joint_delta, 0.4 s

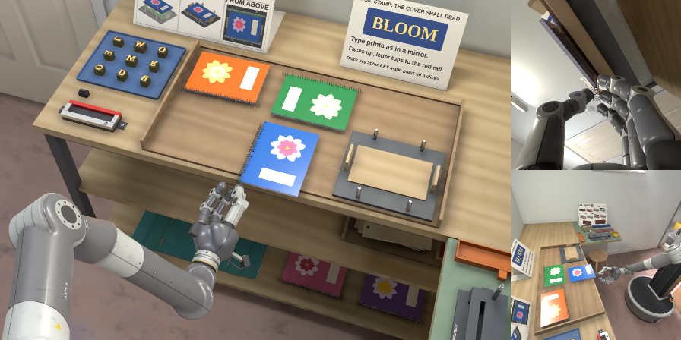R joints -32 94 -34 96 59 -98 -77, 766 -9 21, 100 1 0, 0 63 -78, 10, tips 0 -17 176, 30 11 178, 0 17 178, -30 13 178. Torso joints 823. Base. Camera -32 -344 1303, 56 19 -81, 32 -95 -1

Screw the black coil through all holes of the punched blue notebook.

R606445602498430435926499t500502499i500496499m500499499r500497500 T501 B500500500
